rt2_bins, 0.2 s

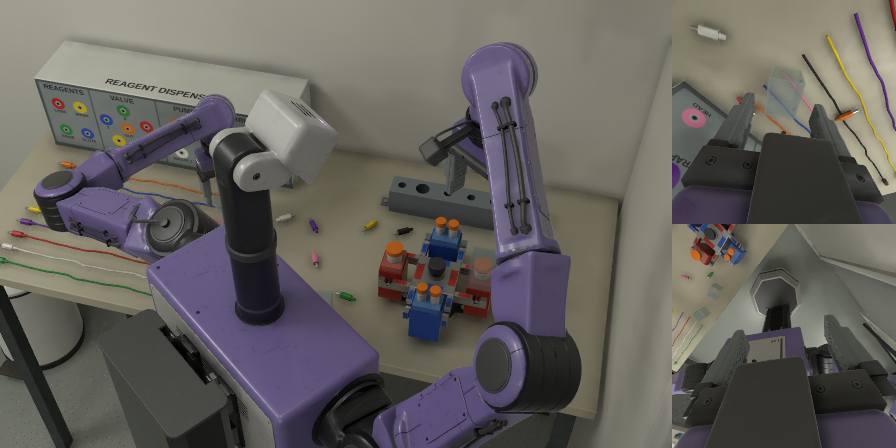R 333 -131 560, 0 0 -100, 0 -100 0, 94. L 313 547 85, 0 0 -100, -97 23 1, 69. Base. Camera -333 -680 1414, 42 55 -72, 78 -63 -2

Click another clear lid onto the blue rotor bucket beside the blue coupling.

0 128 128 128 128 128 128 0 128 128 112 128 128 128 67 128 128 128
